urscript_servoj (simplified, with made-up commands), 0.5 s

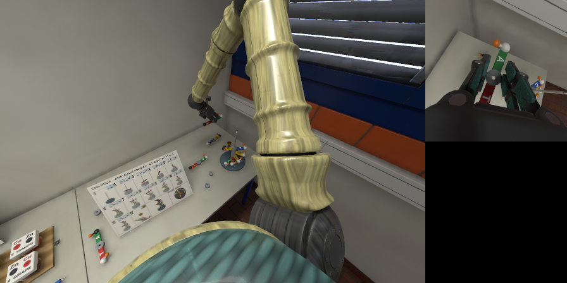R joints 141 26 -6 106 -88 -48 -46, 706 -601 310, 8 -64 -77, -99 -11 -2, 33. Torso joints 787. Base. Head -42 43. Camera 112 -57 840, 54 -49 -68, -67 -74 0
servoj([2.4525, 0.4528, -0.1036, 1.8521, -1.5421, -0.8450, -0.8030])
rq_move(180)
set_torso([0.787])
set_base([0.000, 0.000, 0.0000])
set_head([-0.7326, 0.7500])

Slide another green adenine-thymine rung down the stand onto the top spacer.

servoj([2.6891, 0.4711, -0.2672, 2.1095, -1.6570, -0.8262, -0.7354])
rq_move(255)
set_torso([0.788])
